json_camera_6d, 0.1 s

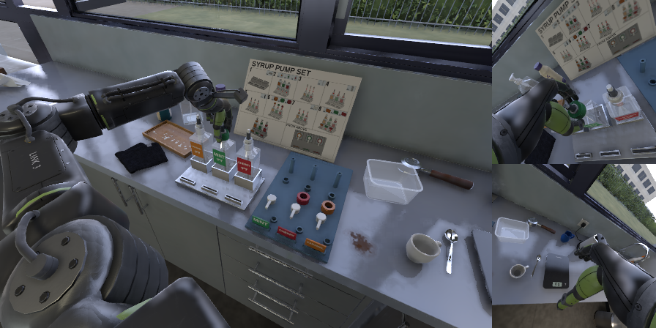R 492 19 293, 0 76 65, 74 -44 51, 96, tips 15 -12 123, 21 106 124, 4 106 125, -13 107 122, -28 104 102. L -70 -92 723, 0 76 65, -27 63 -73, 40, tips 15 -19 124, 24 -74 125, 6 -74 125, -10 -41 64, -21 -40 58. Base. Head 48 41. Camera 578, 0 -76 -66
{"right": {"position": [0.492, 0.019, 0.293], "rotation": [-0.668, -0.487, 0.563, 0.744, -0.435, 0.506], "gripper": 0.096, "thumb": [0.015, -0.012, 0.123], "index": [0.021, 0.106, 0.124], "middle": [0.004, 0.106, 0.125], "ring": [-0.013, 0.107, 0.122], "little": [-0.028, 0.104, 0.102]}, "left": {"position": [-0.070, -0.092, 0.723], "rotation": [0.963, 0.177, -0.204, -0.270, 0.630, -0.728], "gripper": 0.040, "thumb": [0.015, -0.019, 0.124], "index": [0.024, -0.074, 0.125], "middle": [0.006, -0.074, 0.125], "ring": [-0.010, -0.041, 0.064], "little": [-0.021, -0.040, 0.058]}, "base": [0.000, 0.000, 0.000], "head": [0.840, 0.712]}

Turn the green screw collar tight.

{"right": {"position": [0.492, 0.019, 0.293], "rotation": [-0.668, -0.487, 0.563, 0.744, -0.436, 0.506], "gripper": 0.096, "thumb": [0.015, -0.012, 0.123], "index": [0.021, 0.106, 0.124], "middle": [0.004, 0.106, 0.125], "ring": [-0.013, 0.107, 0.122], "little": [-0.028, 0.104, 0.102]}, "left": {"position": [-0.070, -0.092, 0.722], "rotation": [0.984, -0.117, 0.136, 0.179, 0.643, -0.745], "gripper": 0.040, "thumb": [0.015, -0.020, 0.124], "index": [0.024, -0.075, 0.125], "middle": [0.006, -0.074, 0.125], "ring": [-0.010, -0.041, 0.065], "little": [-0.021, -0.039, 0.059]}, "base": [0.000, 0.000, 0.000], "head": [0.839, 0.712]}
